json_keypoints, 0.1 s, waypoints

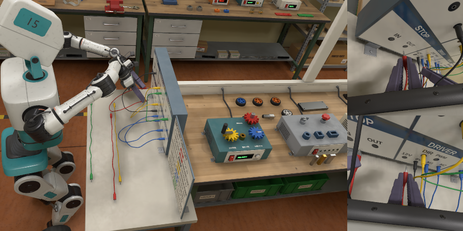R 587 24 109, 51 -33 -79, -20 -94 26, 11. L 625 140 106, 44 -78 -45, -6 -52 85, 11. Base. Camera 116 -1151 1204, 37 63 -68, 91 -39 13
{"right": {"points": [526.0, 63.7, 204.3, 590.5, 38.6, 105.2, 584.3, 9.7, 113.2]}, "left": {"points": [571.3, 233.2, 159.4, 623.7, 132.0, 118.7, 625.6, 148.1, 92.7]}, "base": [0.0, 0.0, 0.000]}

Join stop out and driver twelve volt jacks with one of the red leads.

{"right": {"points": [544.9, 59.1, 176.2, 608.9, 29.6, 78.6, 604.8, 10.4, 83.8]}, "left": {"points": [577.5, 214.7, 141.0, 626.6, 112.4, 100.7, 628.8, 122.2, 83.4]}}
